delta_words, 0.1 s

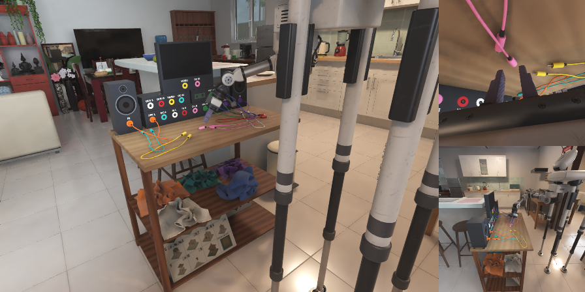R -82 353 1190, -52 86 -1, 3 1 -100, 26. Base. Camera 1209, -2 39 92, 100 5 0

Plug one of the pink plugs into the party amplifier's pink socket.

R left 3 down 6 away 2 ccw 4 tipleft 1 B500500500
